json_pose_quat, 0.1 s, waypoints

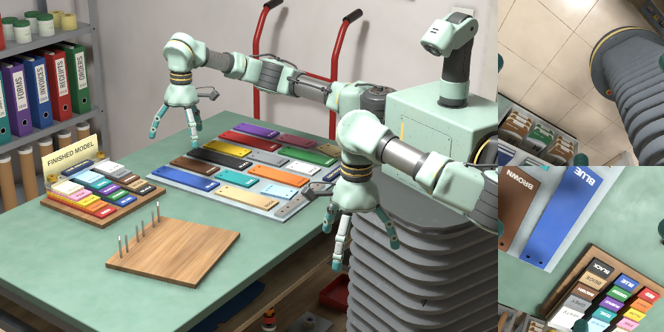R 401 -621 1005, 6 4 -100, 89 45 7, 142, tips 0 -82 147, 71 41 147, -71 41 147. L 427 149 1050, 0 0 -100, 0 -100 0, 142, tips 0 82 147, 71 -41 147, -71 -41 147. Base. Camera 1285 1147 1840, -48 -77 -43, -85 53 -1
{"right": {"position": [0.401, -0.621, 1.005], "rotation": [0.015, 0.524, 0.851, 0.031], "gripper": 0.142, "thumb": [0.000, -0.082, 0.147], "index": [0.071, 0.041, 0.147], "middle": [-0.071, 0.041, 0.147]}, "left": {"position": [0.427, 0.149, 1.050], "rotation": [0.001, -1.000, 0.000, 0.001], "gripper": 0.142, "thumb": [0.000, 0.082, 0.147], "index": [0.071, -0.041, 0.147], "middle": [-0.071, -0.041, 0.147]}, "base": [0.000, 0.000, 0.000]}

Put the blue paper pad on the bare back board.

{"right": {"position": [0.377, -0.654, 1.002], "rotation": [0.015, 0.559, 0.829, 0.023]}, "left": {"position": [0.427, 0.150, 1.050], "rotation": [0.000, -1.000, 0.000, 0.000]}}
